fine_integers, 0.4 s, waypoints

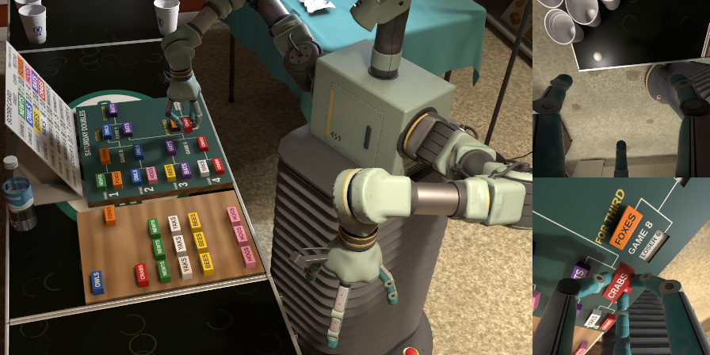R 176 -548 774, -5 9 -99, -91 41 9, 26, tips 0 -24 146, 16 12 144, -16 12 144. L 496 364 1044, 0 0 -100, 0 -100 0, 142, tips 0 82 147, 71 -41 147, -71 -41 147. Base. Camera 1122 836 1928, -52 -57 -63, -76 65 5
17590,-54837,77374,-16952,26394,1597,2637,0,-2359,14645,1635,1171,14450,-1586,1196,14420,49552,36369,104427,-31402,-8,20,14210,0,8200,14657,7109,-4104,14653,-7107,-4107,14653,0,0,0

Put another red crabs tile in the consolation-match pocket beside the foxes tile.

11696,-59228,75726,-16979,26448,1902,1151,0,-1668,14449,1497,831,14349,-1585,795,14419,49566,36412,104372,-31410,-15,11,14210,0,8202,14656,7109,-4105,14653,-7108,-4107,14653,34,42,0
